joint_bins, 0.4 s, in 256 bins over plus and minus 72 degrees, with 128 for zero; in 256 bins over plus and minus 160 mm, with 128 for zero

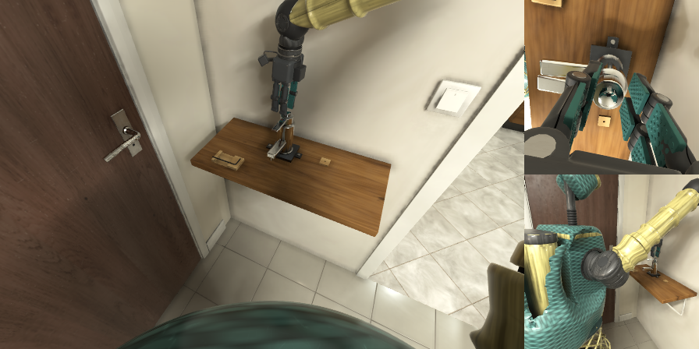R joints 134 23 39 94 -47 -62 -10, 796 -118 188, 3 4 -100, 78 -62 0, 33. Torso joints 598. Base. Head -4 47. Camera 131 -4 586, 68 -5 -73, -7 -100 0

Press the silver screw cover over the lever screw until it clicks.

129 139 129 138 122 149 131 75 128 128 128 128 128 128
